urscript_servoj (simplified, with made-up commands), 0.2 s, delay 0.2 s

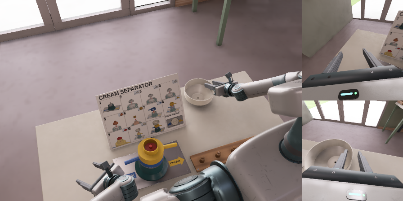R joints 56 43 -101 75 -16 -31 -65, 774 -346 876, 83 5 -56, 0 -100 -9, 42. L joints 31 73 -79 138 -11 -87 -72, 474 448 1033, 73 38 -57, 46 -89 0, 82. Torso joints 917. Camera -117 435 2130, 58 -26 -77, -43 -90 -2
right: servoj([0.9740, 0.7482, -1.7588, 1.3125, -0.2774, -0.5405, -1.1262])
right: rq_move(171)
left: servoj([0.5332, 1.2715, -1.3721, 2.4060, -0.1917, -1.5147, -1.2541])
left: rq_move(91)
set_torso([0.917])

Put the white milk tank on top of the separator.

right: servoj([0.9664, 0.7433, -1.7546, 1.3030, -0.2855, -0.5378, -1.1217])
